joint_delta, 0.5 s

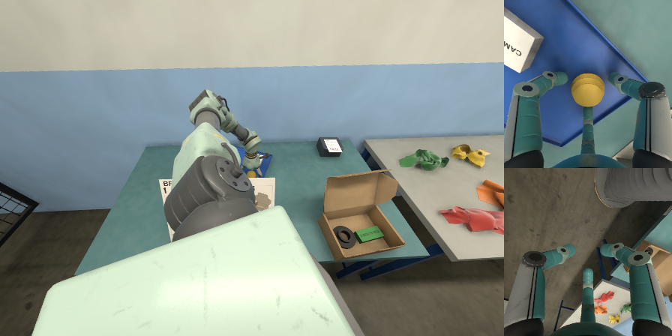R joints 121 64 -95 130 -107 122 135, 337 -290 444, 0 0 -100, 34 94 0, 44, tips 0 -30 147, 26 15 147, -26 15 147. L joints 46 82 -99 76 -92 43 -83, 259 637 20, 0 0 -100, 48 -88 0, 69, tips 0 42 147, 37 -21 146, -37 -21 147. Torso joints 510. Base. Head 69 48. Camera 52 75 743, 23 62 -74, 94 -35 0

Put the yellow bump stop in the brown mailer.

R500500500500500500500501t500499500i500500500m500500500 L500500500500500500500484t500491500i493504500m508505500 B500500500
